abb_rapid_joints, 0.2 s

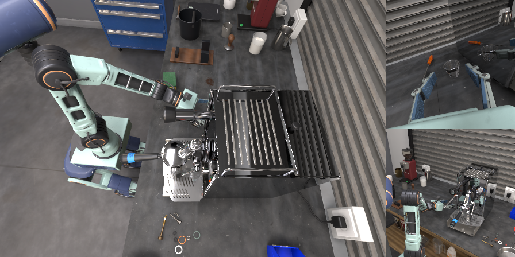R joints -26 3 6 135 -116 46 -40, 557 109 65, 93 -19 -31, -19 -98 1, 88. Torso joints 157. Camera 462 -313 779, -1 45 -89, 100 8 3
MoveAbsJ [-25.5,2.8,5.9,135.2,-115.9,45.9,-40.3], vmax, fine, tool0;
g_MoveTo 88.0;
Set_torso [156.7];

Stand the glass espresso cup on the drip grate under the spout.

MoveAbsJ [-27.5,9.1,7.2,130.3,-107.9,53.5,-41.6], vmax, fine, tool0;
